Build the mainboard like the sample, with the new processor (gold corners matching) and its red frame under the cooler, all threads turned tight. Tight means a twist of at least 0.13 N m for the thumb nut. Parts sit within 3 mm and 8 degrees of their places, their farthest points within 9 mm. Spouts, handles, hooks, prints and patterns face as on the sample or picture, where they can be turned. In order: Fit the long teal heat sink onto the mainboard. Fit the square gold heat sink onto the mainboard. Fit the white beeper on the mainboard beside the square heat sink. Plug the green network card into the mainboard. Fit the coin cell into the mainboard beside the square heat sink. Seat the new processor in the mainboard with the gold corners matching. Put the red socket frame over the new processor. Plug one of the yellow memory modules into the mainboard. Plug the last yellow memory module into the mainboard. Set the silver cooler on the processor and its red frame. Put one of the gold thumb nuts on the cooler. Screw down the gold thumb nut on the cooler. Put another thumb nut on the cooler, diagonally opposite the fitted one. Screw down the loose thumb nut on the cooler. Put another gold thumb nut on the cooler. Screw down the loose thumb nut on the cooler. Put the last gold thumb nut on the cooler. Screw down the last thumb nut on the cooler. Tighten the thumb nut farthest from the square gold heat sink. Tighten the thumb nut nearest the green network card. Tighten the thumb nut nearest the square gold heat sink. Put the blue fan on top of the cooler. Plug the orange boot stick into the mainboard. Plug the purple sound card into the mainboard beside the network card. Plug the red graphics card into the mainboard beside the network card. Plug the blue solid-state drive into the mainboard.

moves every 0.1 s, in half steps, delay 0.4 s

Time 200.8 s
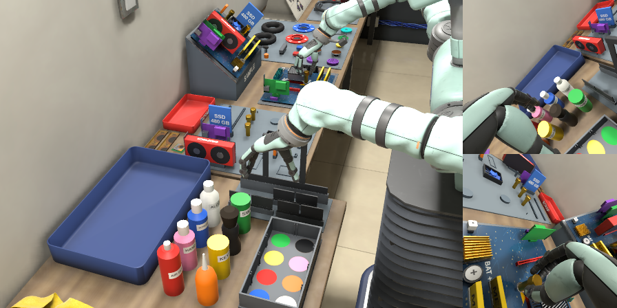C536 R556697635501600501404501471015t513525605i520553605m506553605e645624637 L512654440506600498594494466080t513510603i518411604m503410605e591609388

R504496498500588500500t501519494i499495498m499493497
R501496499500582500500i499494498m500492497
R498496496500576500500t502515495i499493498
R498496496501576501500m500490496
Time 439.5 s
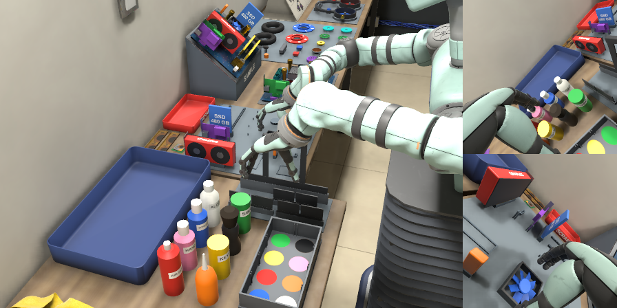C536 R522703555500600500409500542066t513500605i517579606m503579605e584667607 L512655440506600498594494466080t513510603i518411604m503410605e591609388

R503510503t500505500i500496500m500495500
R504502501m500495500
R503500500t500505500i500496500m500495500
Rt500504500i500496500m500495500
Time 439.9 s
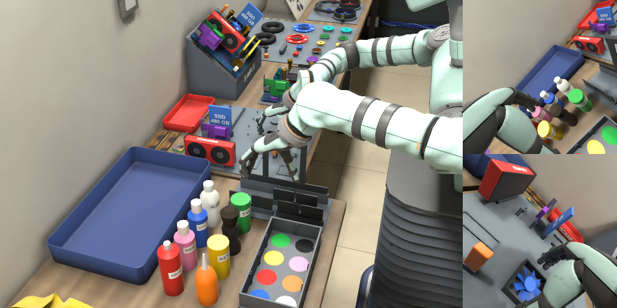C536 R522706555500600501409500542066t513500605i517579606m503579605e585669607 L512655440506600498594494466080t513510603i518411604m503410605e591609388

R501498501t500504500m500495500
R501498501t500499500i500496500m500500501
Ri500496500m500501500
R504494501t499500500i500501500m500499500
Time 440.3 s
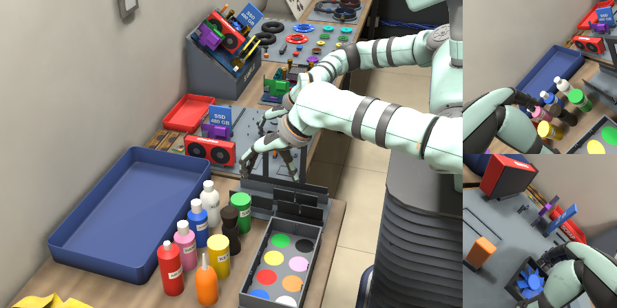C536 R522708555500600499409500542057t513505605i517575606m503574605e586671607 L512655440506600498594494466080t513510603i518411604m503410605e591609388

R504478504t500511500i500496500m500496499
R505462510t501521498i500490499m500493499
R512452532t502527496i500484498m500491498
R521448561t502525496
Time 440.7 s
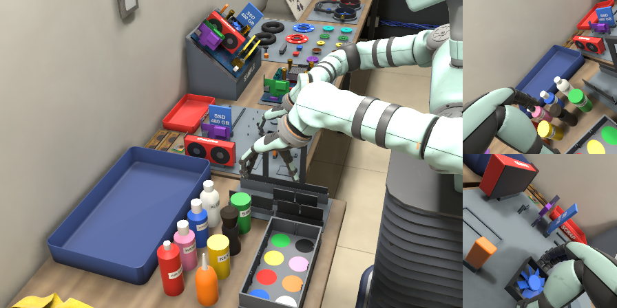C536 R522709555500600499409500542055t513504605i517571606m503572606e586671607 L512655440506600498594494466080t513510603i518411604m503410605e591609388

R526452582500498500500t502525496i500483498m500489499
R530460593
R532464597501498499500
R531464597501496499500
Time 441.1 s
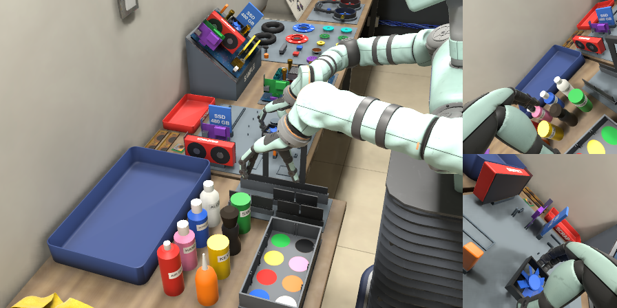C536 R523702558500600499409500542051t513508605i518571605m503571605e587667610 L512655440506600498594494466080t513510603i518411604m503410605e591609388

R531464597
R533464596500498500500
R531464597500498500500
R531464597500498500500
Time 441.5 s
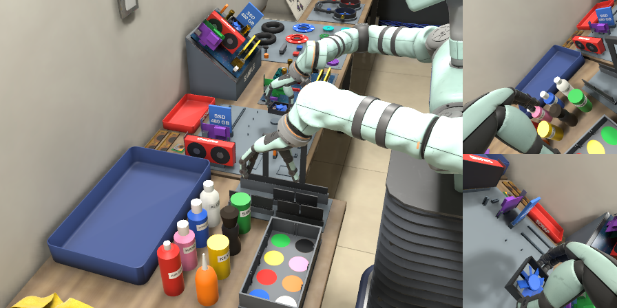C536 R529693577500600499409500541051t513508605i518570605m503571606e599661624 L512654440506600498594494466080t513510603i518411604m503410605e591609388

R530464596
R530464596500498500500
R530464596500496500500
R533464596e557476508
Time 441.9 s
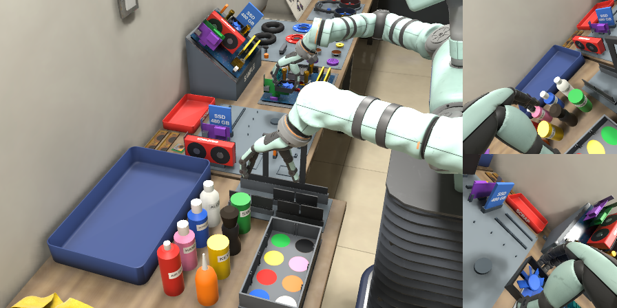C536 R535686599500600499408500538050t513508605i518570605m503571606e617655635 L512654440506600498594494466080t513510603i518411604m503410605e591609388

R533464596503498500500
R530468593
R528488583501498499500
R523514571
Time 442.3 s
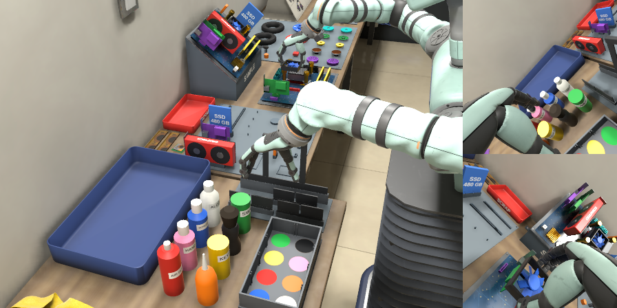C536 R542679620500600499407500536050t513508605i518570605m503571606e633647639 L512654440506600498594494466080t513510603i518411604m503410605e591609388

R516548549
R510574525
R506576508
R503566500
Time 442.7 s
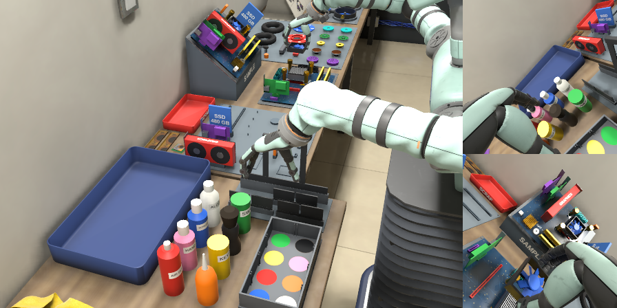C536 R548673640500600500406500535050t513508605i518570605m503571606e643642640 L512654440506600498594494466080t513510603i518411604m503410605e591609388

R503546497
R503528497
R501512499
R501502499
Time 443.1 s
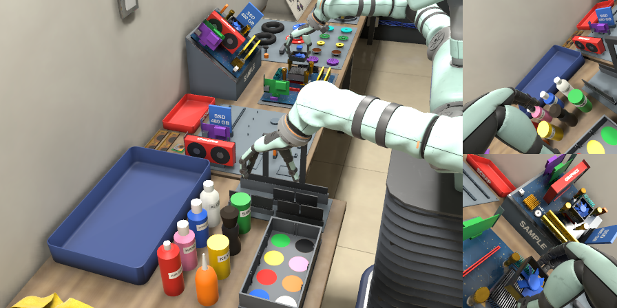C536 R550687648500600500406501535050t513508605i518570605m503571606e646646640 L512654441506600498594494466080t513510603i518411604m503410605e591609388

hold
hold
hold
R503496500499498501500
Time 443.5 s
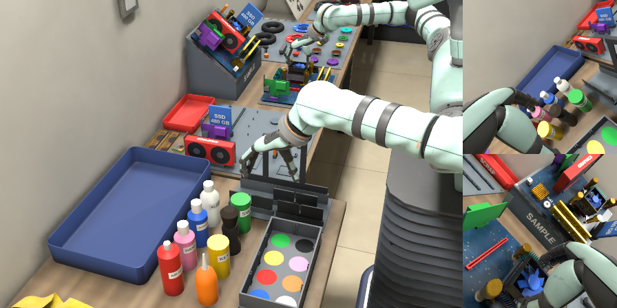C536 R550695647500600500406500535050t513508605i518570605m503571606e646650640 L512654441506600498594494466080t513510603i518411604m503410605e591609388

R501496499503498500500
R499498499508496497500
R499500499508496497500
R501502499
R503502497
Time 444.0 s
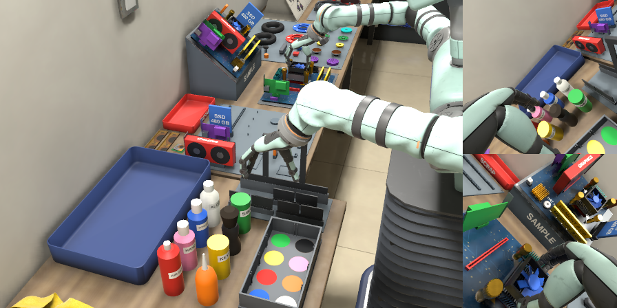C536 R550695647500600499406500534050t513508605i518570605m503571606e647650640 L512654440506600498594494466080t513510603i518411604m503410605e591609388

R501504499
R503504500
Rt500527495i499484498m501491498
hold
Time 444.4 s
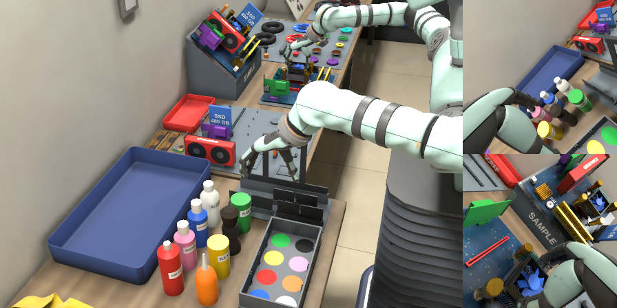C536 R550696647502600504405500532050t513508605i518570605m503571606e646651640 L512654440506600498594494466080t513510603i518411604m503410605e591609388

hold
R501502499t502539489i499476495m500486496
R501506499t503547483i499470492m500483495
R501510501t504548482i500469491m500482495
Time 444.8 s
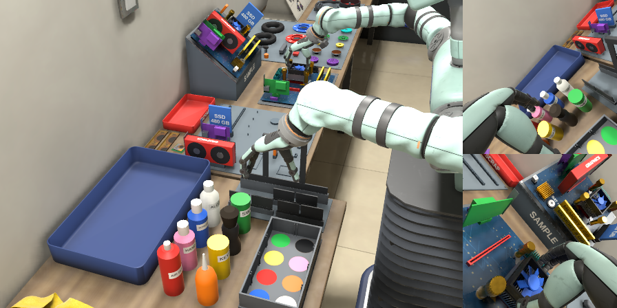C536 R550697647502600504405500532050t514507605i518570605m504570606e646651640 L512654440506600498594494466080t513510603i518411604m503410605e591609388

R501514501t504549481i500467491m501481495
R501518501
R501522501500500500500
R501526501
R501530501
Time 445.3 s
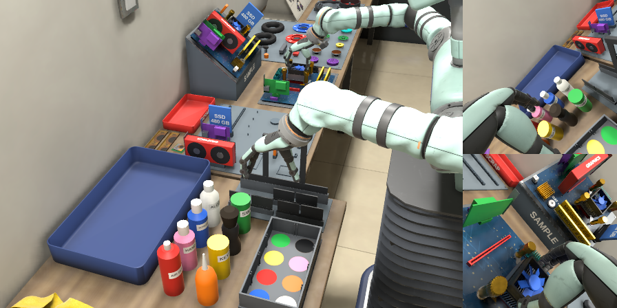C536 R550697647501600504405500532049t513508605i517570605m503570605e646652639 L513654440506600498594494466080t513510603i518411604m503410605e591609388

R503532503
hold
R502530504
hold
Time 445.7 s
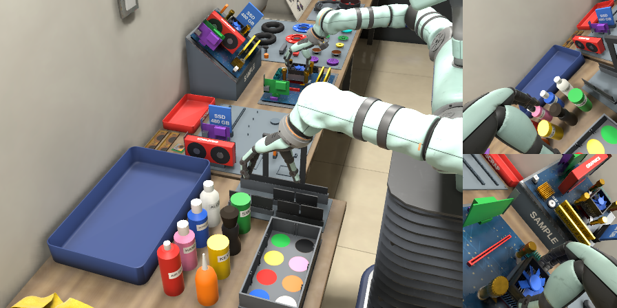C536 R550698647501600505405499533049t512508604i516569605m504570605e645652639 L513655440506600498594494466080t513510603i518411604m503410605e590609388

hold
R503510503t502527495i501483497m500490498
R503494503t500499500i500499500m500499500
R501492501i500501500m500501500
R503488500t499499500i499502500m500502500
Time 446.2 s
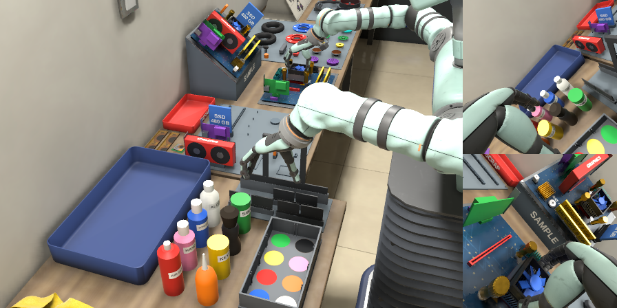C536 R550698647501600505405499533049t512508604i516569605m504569605e645653639 L513655440505600498594494466080t513510603i518411604m503410605e590610388

R506472500t499500500i499503500m500503500
R504456496t499500500i499503500m500503500
R496452478499500501500t500493499i500508500m500508500
R490456457496500502500t501504500i502497500m500497500
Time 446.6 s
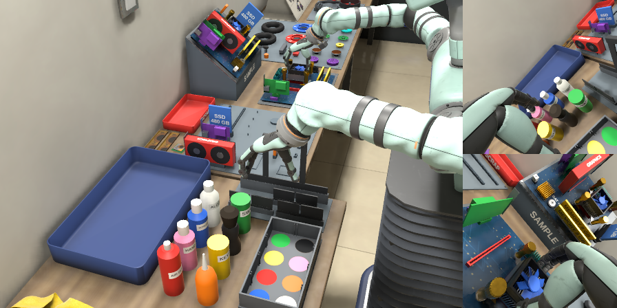C536 R550698647502600504405500532054t513504604i516570605m503570605e645652640 L512655441506600498594494466080t513510603i518411604m503410605e590610388

R484474430493500502500t501511500i502489500m500490500
R479490409490500502500t501514500i502489500m500488500
R477496399489500504500t500512500i501489500m500488500
R477498397490500505500t500510500i500489500m500489500
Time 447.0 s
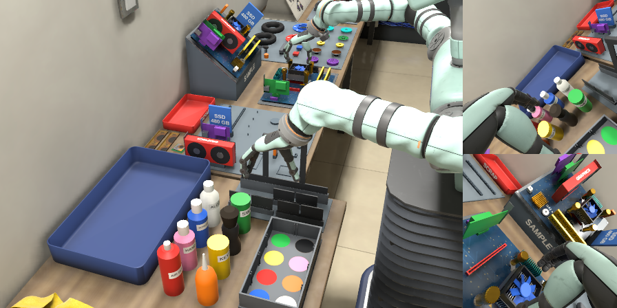C536 R549689644501600504405500533062t512501604i516576605m503576605e645648640 L513654440505600498594494466080t513510603i518411604m503410605e591609388

R477498397489500504500t500509500i500495500m500495500
R477498397489500504500t500504500i500495500m500495500
R478498398489500504500t500502500
R478498398489500504500t500503500i500497500
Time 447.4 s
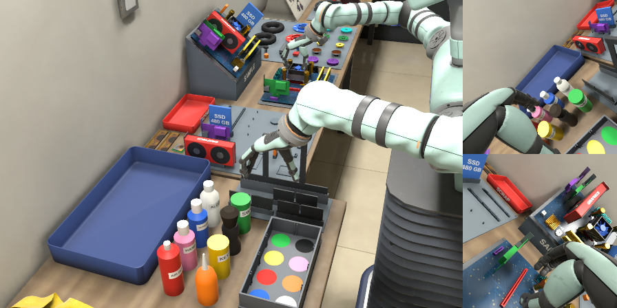C536 R544687624499600497406500533035t513515604i518562605m503562605e639650639 L512654440506600498594494466080t513510603i518411604m503410605e591609388

R477498397490500505500t501509498i500493498m500497499
R477498397490500505500t500501500i500499500m500499500
R478496398489500504500t500505499i500496499m500498500
R477496399489500504500t501513496i499492497m500495498e427528459
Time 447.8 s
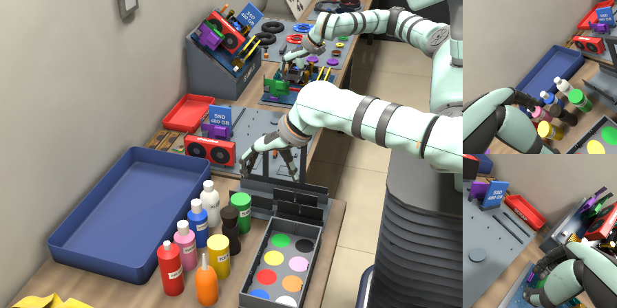C536 R539687601496599489406500533023t513521604i518556605m503556605e627655637 L512654440506600498594494466080t513510603i518411604m503410605e591609388

R477498399489500504500t499498501i500502501m500501501
R478498398489500504500m500502501
R478498398489500504500
R478498398490500505500t500496501i500503500
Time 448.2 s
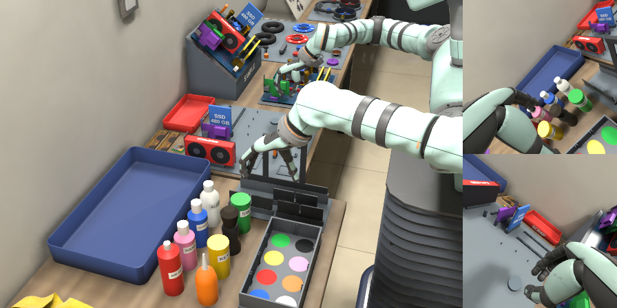C536 R533687578493598482406500533014t513526603i518552605m503554605e612660632 L512654440506600498594494466080t513510603i518411604m503410605e591609388

R477498402490500505500
R480500408489500504500
R485510426490500505500
R491522447493500505500
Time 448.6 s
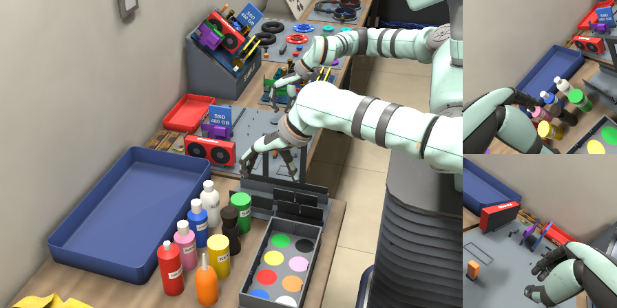C536 R527687555491596475406500534018t512524604i518554606m503555605e596664620 L512654440506600498594494466080t513510603i518411604m503410605e591609388

R495526472
R499522492
R503512500
hold
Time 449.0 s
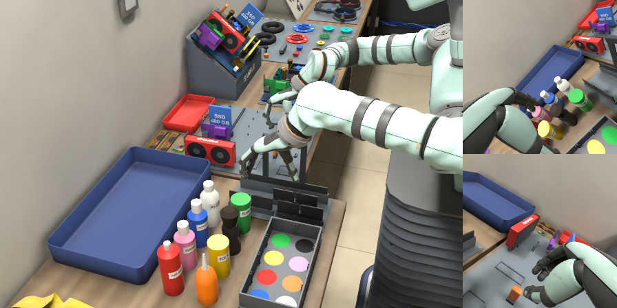C536 R523689536488594469406500534019t513524605i518555605m503555605e585667607 L512655440506600498594494466080t513510603i518411604m503410605e591609388

hold
hold
R501506501
R503516503500498500500
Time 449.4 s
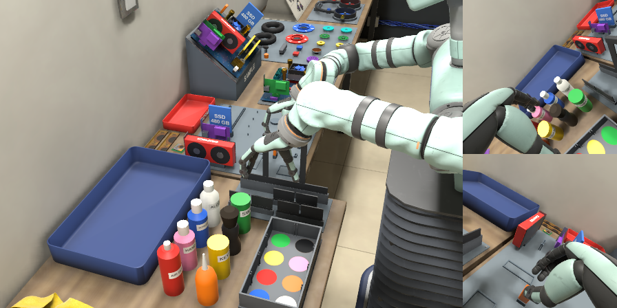C536 R522694534488594468406500534019t513524605i518555605m503555605e584670604 L512654440506600498594494466080t513510603i518411604m503410605e591609388

R503520503
R503522503500498500500
R501518501
R501512501t500504500i500498500m500497500
R503506503t500506500i500496500m500495500
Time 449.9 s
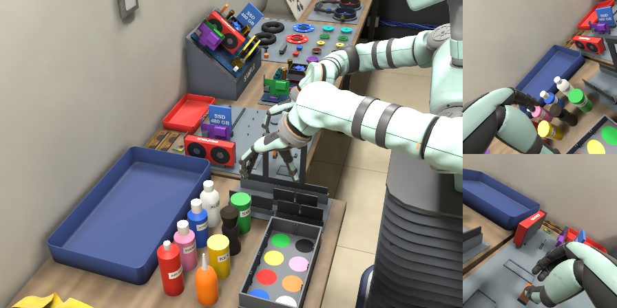C536 R522695534488594468406500533019t513524605i518555605m503555605e584672605 L512655440506600498594494466080t513510603i518411604m503410605e591609388

R504502501t500506500i500496500m500494500
R503500500t500505500i500496500m500494500
Rt500505500i500495500m500494500
R501498501m500499500
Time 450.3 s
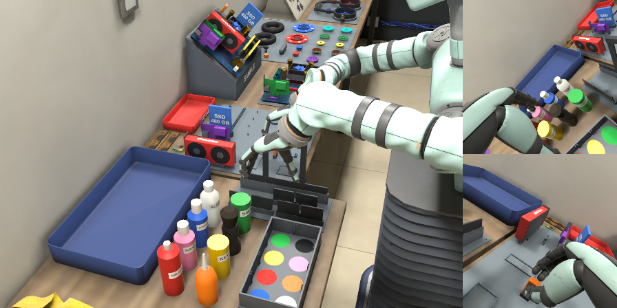C536 R522700534489594468405500532018t513524605i518555605m503554606e586674605 L512655440506600498594494466080t513510603i518411604m503410605e591609388

R501500501t500500499i500495500m500500499
Rt500506498i500498499m500496498
R503494500t501513495i500494497m500493497
R503476500t502520492i499490495m500492497
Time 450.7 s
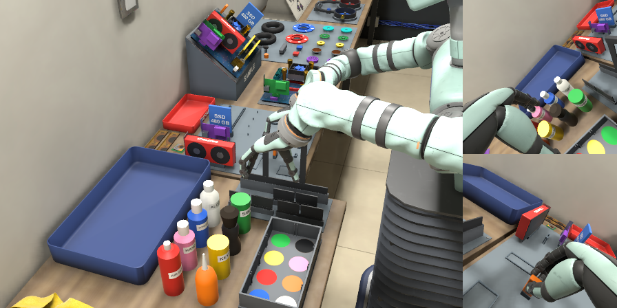C536 R522701534489594468405500532007t513530605i518550605m503548606e586675605 L512654440506600498594494466080t513510603i518411604m503410605e591609388

R503456503t502521492i499489496
R505432510i499489496m501492497
R506416524
R510428552t501518492m501492496
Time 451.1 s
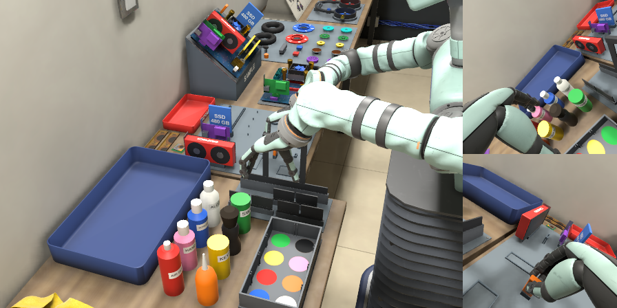C536 R522701534489594468405500532005t513530605i518548605m503547605e586675605 L512655440506600498594494466080t513510603i518411604m503410605e591609388

R512452580
R513474600
R515488610
R517496611
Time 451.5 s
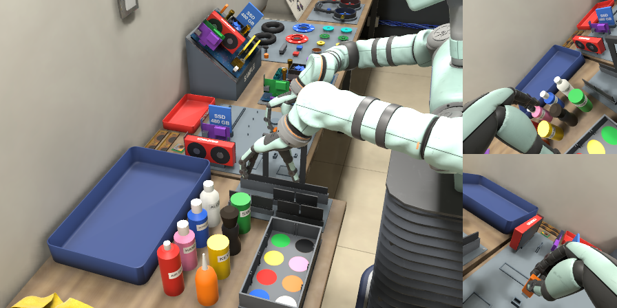C536 R522688536488594468405499532004t513532604i517549605m503547606e584667607 L512655440506600498594494466080t513510603i518411604m503410605e591609388

R517496608e573504551
R517496608
R517496611
R515496610
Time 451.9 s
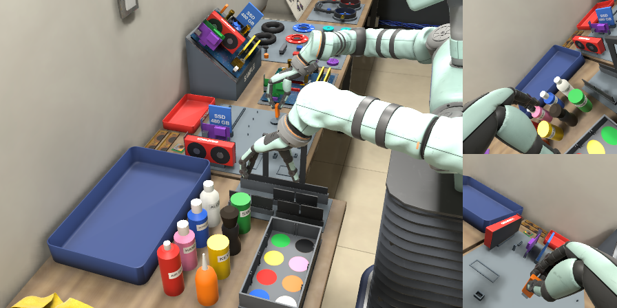C536 R525681557488594467405500532004t513532604i517549605m503547606e596663621 L512655440506600498594494466080t513510603i518411604m503410605e591609388

R515496610500502500500
R515496610
R515496610e551494515
R517496608e542496510
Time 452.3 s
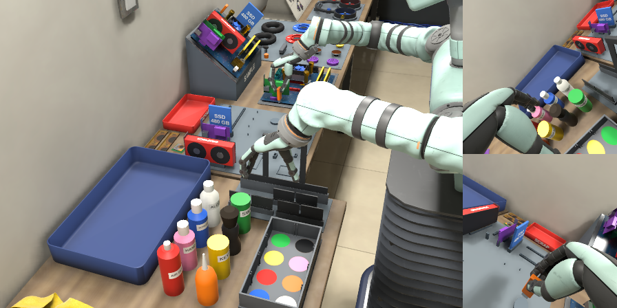C536 R528681581488594467405500532004t513532604i517549605m503547606e612663631 L512654440506600498594494466080t513510603i518411604m503410605e591609388

R517496608e535494509
R517496608501502499500e526494507
R515496610
R515494610
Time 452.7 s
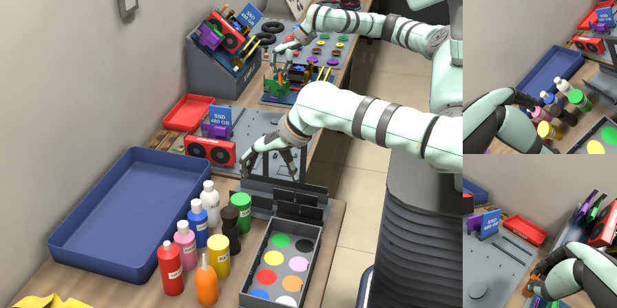C536 R531680605488594467406500533004t513532604i517549605m503547606e626660636 L512654440506600498594494466080t513510603i518411604m503410605e591609388

R517494608t500518493i500487495
R515496607
R515498604
R515514598
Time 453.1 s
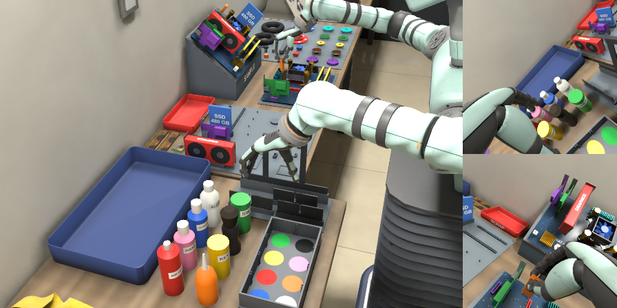C536 R534680630489594467406500533003t513532604i517549605m503547606e633659638 L512654440506600498594494466080t513510603i518411604m503410605e591610388

R512530583i498490495
R508546555
R504558525
R502550507
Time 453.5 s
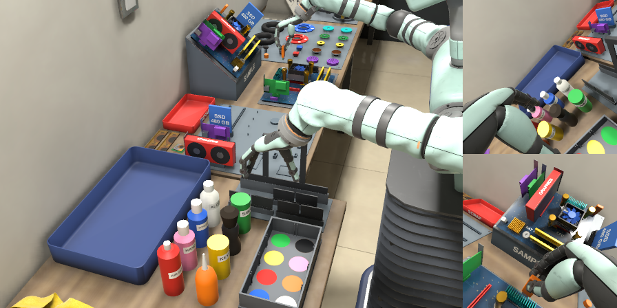C536 R537680654489594467406500533004t513531605i519547605m503547606e632658638 L512654441506600498594494466080t513510603i518411604m503410605e591610388

R501532499
R503512497
hold
R501496499
